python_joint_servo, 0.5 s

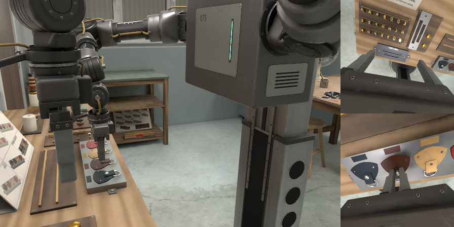R joints 87 31 -116 117 -66 -15 -4, 418 -216 44, 0 0 -100, -4 -100 0, 12. L joints 117 30 -115 101 -75 20 158, 535 249 272, 0 0 -100, 0 -100 0, 110. Torso joints 733. Base. Camera 539 656 450, -38 -88 -29, -92 39 1
right.servo_j([1.510, 0.534, -2.027, 2.036, -1.150, -0.260, -0.074])
right.gripper.move(0.012)
left.servo_j([2.034, 0.532, -2.014, 1.762, -1.303, 0.352, 2.760])
left.gripper.move(0.110)
torso.move(0.733)
base.move(0.000, 0.000, 0.000)

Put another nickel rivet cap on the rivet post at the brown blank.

right.servo_j([1.497, 0.531, -2.028, 2.022, -1.143, -0.268, -0.085])
right.gripper.move(0.000)
